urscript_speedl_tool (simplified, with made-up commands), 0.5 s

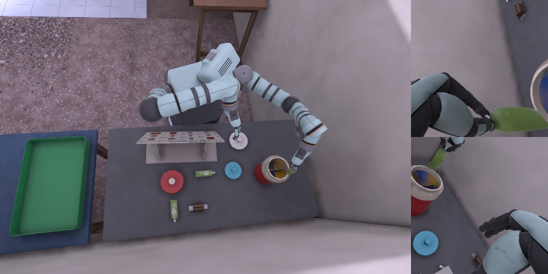R 192 788 321, 0 100 0, 38 0 -93, 81, tips 13 -10 103, 18 89 104, 3 90 105. L 501 856 160, 37 86 -36, 68 2 73, 0, tips 13 -31 105, 13 -46 106, 6 -37 53. Base. Camera 1172, 9 94 32, 100 -10 0

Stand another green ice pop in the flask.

right: speedl(in_tool([0.000, 0.000, 0.000, 0.00, 0.00, 0.00]), a=5)
right: rq_move(0)
right: set_thumb([0.000, 0.000, 0.000])
right: set_index([0.000, 0.000, 0.000])
right: set_middle([0.000, 0.000, 0.000])
left: speedl(in_tool([0.021, 0.003, 0.036, 0.08, 0.52, -0.07]), a=5)
left: rq_move(254)
left: set_thumb([0.000, 0.000, 0.000])
left: set_index([0.000, 0.000, 0.000])
left: set_middle([0.000, 0.000, 0.000])
set_base([0.000, 0.000, 0.000])
